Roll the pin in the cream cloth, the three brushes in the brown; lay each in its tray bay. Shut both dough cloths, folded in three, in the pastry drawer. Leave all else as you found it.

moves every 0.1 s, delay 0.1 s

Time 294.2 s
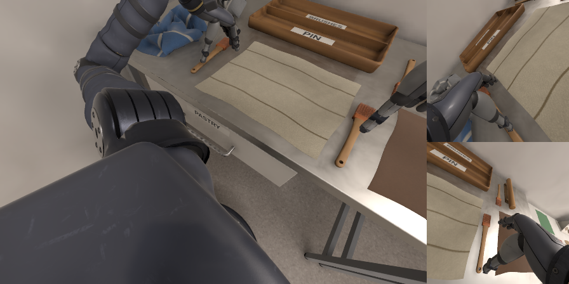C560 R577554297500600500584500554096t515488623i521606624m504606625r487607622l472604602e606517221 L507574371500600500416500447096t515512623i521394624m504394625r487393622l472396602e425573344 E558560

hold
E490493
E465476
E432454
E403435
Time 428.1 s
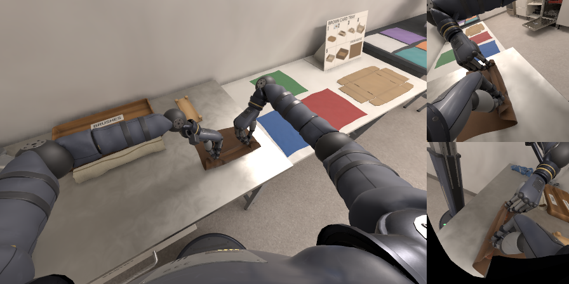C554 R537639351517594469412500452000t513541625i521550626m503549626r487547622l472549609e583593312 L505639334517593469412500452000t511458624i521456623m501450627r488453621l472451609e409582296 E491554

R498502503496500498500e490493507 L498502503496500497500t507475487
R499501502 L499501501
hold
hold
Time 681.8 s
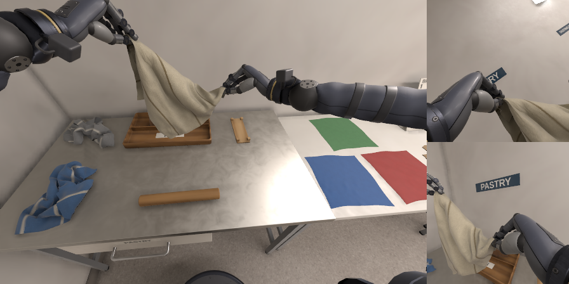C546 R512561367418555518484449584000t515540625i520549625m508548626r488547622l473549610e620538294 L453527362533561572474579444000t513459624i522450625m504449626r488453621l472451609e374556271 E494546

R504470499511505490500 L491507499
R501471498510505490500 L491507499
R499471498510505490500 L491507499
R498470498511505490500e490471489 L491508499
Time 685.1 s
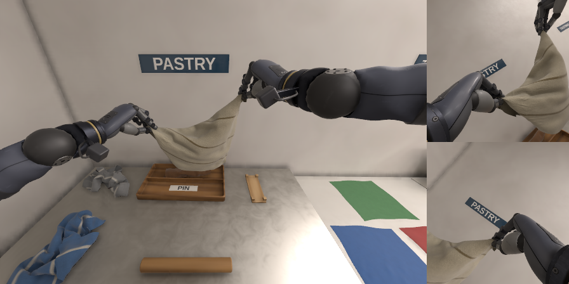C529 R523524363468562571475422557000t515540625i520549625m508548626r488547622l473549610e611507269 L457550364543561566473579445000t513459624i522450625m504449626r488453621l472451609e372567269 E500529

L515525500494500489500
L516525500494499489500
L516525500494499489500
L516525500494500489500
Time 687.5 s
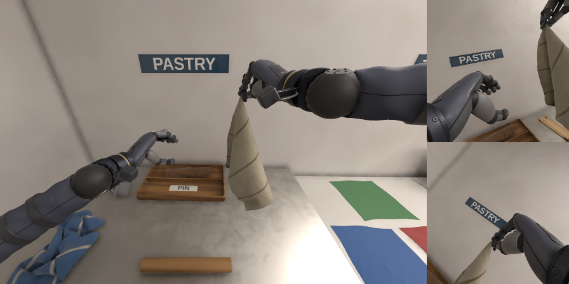C529 R523524363468562571475422557000t515540625i520549625m508548626r488547622l473549610e611507269 L470569364560556557495574432050t515486624i521421625m504421625r487420622l472418610e379587273 E500529

hold
hold
L498503499498500497500
L495507498496500493500
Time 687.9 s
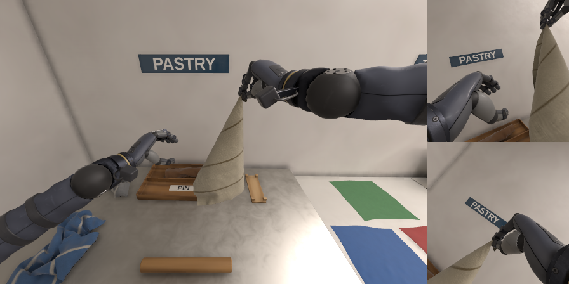C529 R523524363468562571475422557000t515540625i520549625m508548626r488547622l473549610e611507269 L469569364560556557496573432050t515485624i521421625m504421625r487420622l472418610e379587273 E500529

L492511497495499490500
L491513497493499488500
L492514497492500487500
L493515497493500487500
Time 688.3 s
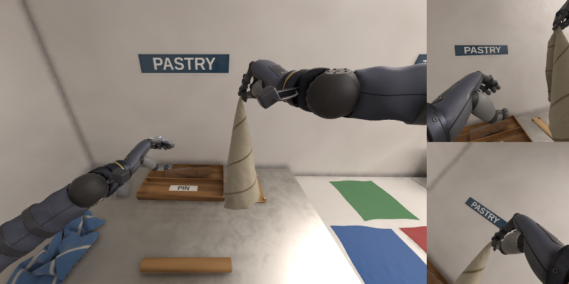C529 R523524363468562571475422557000t515540625i520549625m508548626r488547622l473549610e611507269 L467573362568551552508566426050t515485624i521421625m504421625r487420622l472418610e379591269 E500529

L494516497493499486500e501514487
L496516497492499486500e502515488
L497516497492500487500
L498516497493500487500
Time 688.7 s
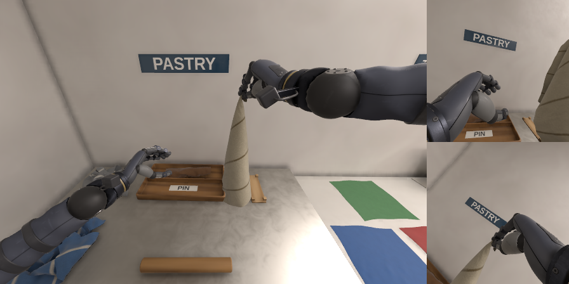C529 R523524363468562571475422557000t515540625i520549625m508548626r488547622l473549610e611507269 L465580361578541547521554419050t515485624i521421625m504421625r487420622l472418610e379597263 E500529

L499516497493499487500
L500517497492499487500
L503517497492500486500
L504518497493500486500
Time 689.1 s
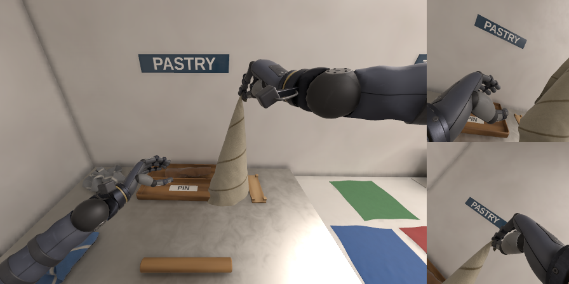C529 R523524363468562571475422557000t515540625i520549625m508548626r488547622l473549610e611507269 L465587359585530544531539413050t515485624i521421625m504421625r487420622l472418610e382605258 E500529

L505518497493499487500
L507518497493499487500
L509518497492500487500
L511518496492500487500
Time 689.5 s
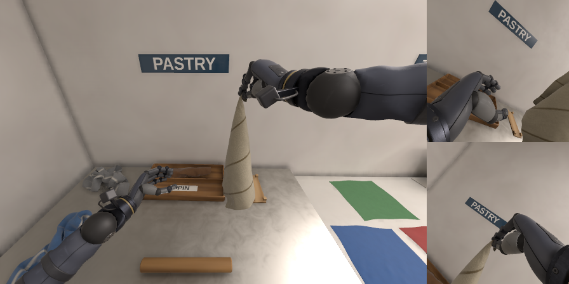C529 R523524363468562571475422557000t515540625i520549625m508548626r488547622l473549610e611507269 L467595358589517542538522410050t515485624i521421625m504421625r487420622l472418610e389615254 E500529

L512519496493500486500
L512519497493499487500
L511515498494499490500
L509510498496500493500
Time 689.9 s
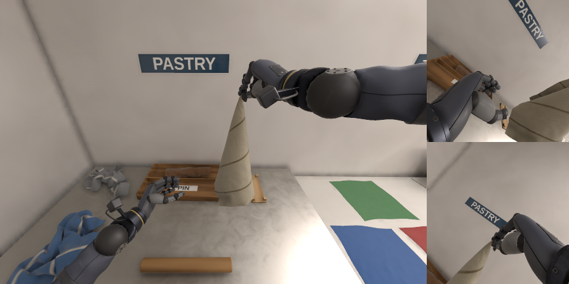C529 R523524363468562571475422557000t515540625i520549625m508548626r488547622l473549610e611507269 L473602356591503541541504409050t515485624i521421625m504421625r487420622l472418610e398625249 E500529

L504506499498500496500
hold
hold
hold
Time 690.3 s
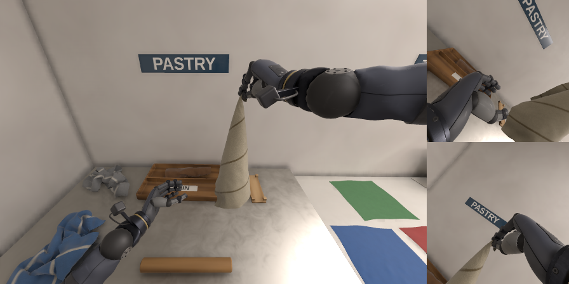C529 R523524363468562571475422557000t515540625i520549625m508548626r488547622l473549610e611507269 L474604356591500541541499409050t515485624i521421625m504421625r487420622l472418610e402628248 E500529

hold
hold
hold
hold
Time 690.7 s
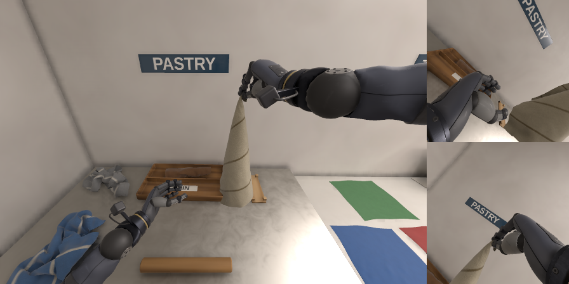C529 R523524363468562571475422557000t515540625i520549625m508548626r488547622l473549610e611507269 L474604356591500541541500409050t515485624i521421625m504421625r487420622l472418610e402628248 E500529

hold
hold
hold
hold
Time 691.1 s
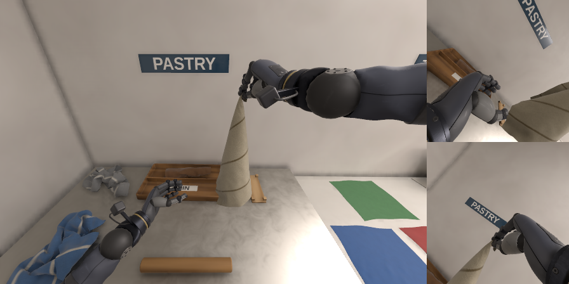C529 R523524363468562571475422557000t515540625i520549625m508548626r488547622l473549610e611507269 L474604356591500541541500409050t515485624i521421625m504421625r487420622l472418610e402628248 E500529

hold
hold
hold
hold
